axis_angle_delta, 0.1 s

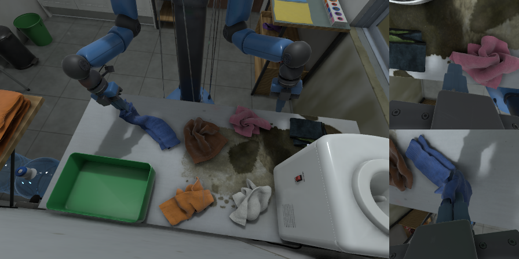R 452 -188 917, 0 38 -92, 12 -92 -38, 6. L 375 432 953, 18 17 -97, -15 -97 -20, 0. Base. Camera 823 145 1540, -45 -5 -89, -14 99 2

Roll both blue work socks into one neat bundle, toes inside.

right position: 0.2 1.4 2.0; rotation: 0.19 -0.88 -0.44 2.3; gripper: 0.0
left position: 0.0 0.0 0.0
base: 0.0 0.0 0.0
